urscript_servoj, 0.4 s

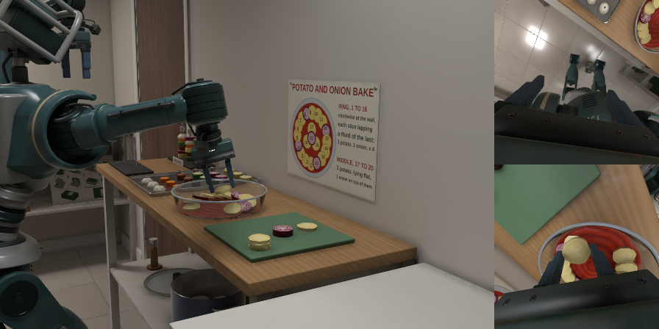R joints 116 61 -116 119 -95 80 8, 435 -287 91, 20 -13 -97, -73 64 -24, 47. L joints 157 39 -100 108 -31 105 -108, 252 142 389, 0 0 -100, 0 -100 0, 110. Torso joints 377. Base. Camera -504 -1318 420, 70 69 -19, 70 -71 0
servoj([2.0205, 1.0590, -2.0331, 2.0737, -1.6581, 1.4029, 0.1326]) # right
rq_move(146) # right
servoj([2.7356, 0.6849, -1.7538, 1.8816, -0.5374, 1.8303, -1.8851]) # left
rq_move(0) # left
set_torso([0.377])
set_base([0.000, 0.000, 0.0000])

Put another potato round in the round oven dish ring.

servoj([2.0306, 1.0155, -2.0373, 2.0965, -1.6476, 1.4017, 0.1946]) # right
rq_move(150) # right
servoj([2.7365, 0.6835, -1.7530, 1.8766, -0.5361, 1.8337, -1.8859]) # left
set_torso([0.376])
